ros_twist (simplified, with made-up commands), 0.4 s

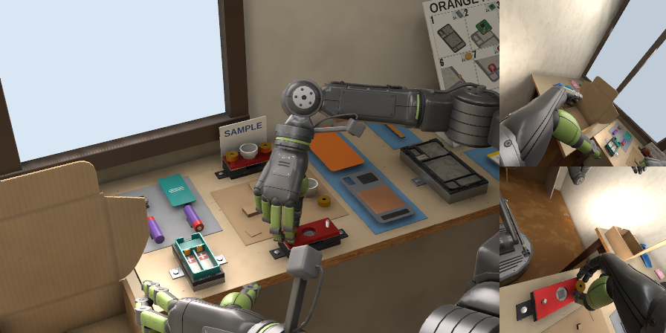R 506 41 46, -1 0 -100, -41 91 1, 24, tips 15 27 124, 24 67 125, 6 66 125, -10 40 66, -21 40 59. L 276 405 289, 76 -53 -38, -60 -80 -9, 96, tips 15 12 123, 21 -106 124, 4 -106 125, -13 -107 122, -28 -104 102. Base. Camera -271 795 900, 63 -54 -56, -67 -74 -4

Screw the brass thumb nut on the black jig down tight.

right_twist: {linear: {x: 0.001, y: -0.001, z: 0.000}, angular: {x: 0.01, y: 0.00, z: 0.76}}
right_gripper: {position: 0.006}
right_thumb: {thumb_x: 0.001, thumb_y: 0.011, thumb_z: -0.004}
right_index: {index_x: -0.002, index_y: -0.004, index_z: -0.001}
right_middle: {middle_x: 0.000, middle_y: -0.006, middle_z: -0.002}
right_ring: {ring_x: 0.000, ring_y: 0.000, ring_z: -0.003}
right_little: {little_x: 0.000, little_y: 0.000, little_z: 0.000}
left_twist: {linear: {x: 0.000, y: 0.002, z: -0.001}, angular: {x: 0.00, y: 0.00, z: 0.00}}
left_gripper: {position: 0.096}
left_thumb: {thumb_x: 0.000, thumb_y: 0.000, thumb_z: 0.000}
left_index: {index_x: 0.000, index_y: 0.000, index_z: 0.000}
left_middle: {middle_x: 0.000, middle_y: 0.000, middle_z: 0.000}
left_ring: {ring_x: 0.000, ring_y: 0.000, ring_z: 0.000}
left_little: {little_x: 0.000, little_y: 0.000, little_z: 0.000}
cmd_vel: {linear: {x: 0.000, y: 0.000}, angular: {z: 0.000}}
